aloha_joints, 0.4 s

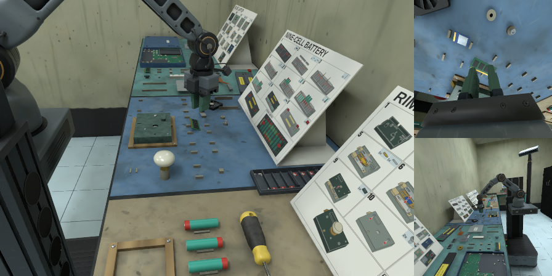R joints 74 41 92 -1 48 -25, 193 -484 867, -1 0 -100, -76 -65 0, 20. Torso joints 479. Base. Camera -597 -371 1225, 85 -15 -51, -15 -99 4
[1.299, 0.711, 1.606, -0.010, 0.831, -0.432, 0.21, 0.479, 0.000, 0.000, 0.000]

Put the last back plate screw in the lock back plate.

[1.327, 0.790, 1.467, -0.003, 0.883, -0.982, 0.21, 0.479, 0.000, 0.000, 0.000]
